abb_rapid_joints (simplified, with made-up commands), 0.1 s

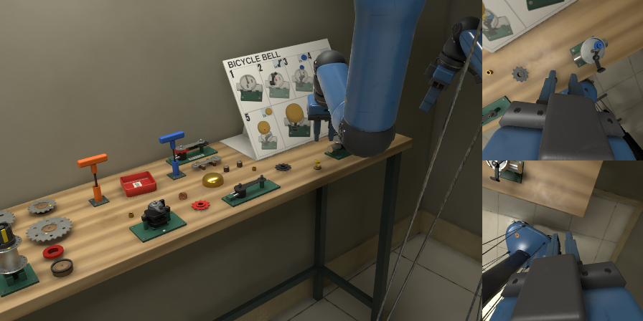R joints 18 -1 115 17 -101 -51, 459 -271 133, 27 21 -94, 62 -78 0, 14. L joints -22 6 98 2 -84 -5, 510 36 89, 30 -16 -94, -45 -89 0, 28. Torso joints 801. Base. Camera -516 733 603, 83 -36 -43, -42 -91 -4
T_ROB_R: MoveAbsJ [17.8,-1.3,114.7,16.8,-101.1,-51.1], v10, fine, tool0;
T_ROB_R: g_MoveTo 13.8;
T_ROB_L: MoveAbsJ [-21.8,5.9,98.2,1.9,-84.3,-5.0], v10, fine, tool0;
T_ROB_L: g_MoveTo 27.7;
Set_torso [800.7];
Set_base [0.0,0.0,0.0];

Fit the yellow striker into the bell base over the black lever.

T_ROB_R: MoveAbsJ [17.8,-1.3,114.6,16.7,-101.1,-51.1], v10, fine, tool0;
T_ROB_L: MoveAbsJ [-21.2,3.5,98.1,-0.9,-82.5,2.7], v300, fine, tool0;
Set_base [0.1,0.0,0.0];
